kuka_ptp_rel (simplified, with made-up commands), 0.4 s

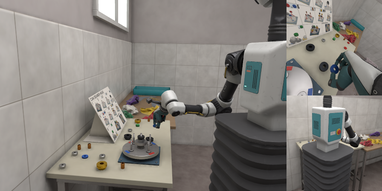R joints -16 38 121 -2 -101 103, 316 -461 952, 15 0 -99, 2 -100 0, 15, tips 17 26 106, 17 68 107, 6 44 65, -10 41 58, -22 41 52. Torso joints 451. Base. Camera 570 702 1379, -15 -97 -20, -99 15 2

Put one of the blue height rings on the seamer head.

PTP_REL {A1 6.86, A2 -16.55, A3 1.67, A4 -11.30, A5 3.62, A6 -24.47}
GRIP(0.4)
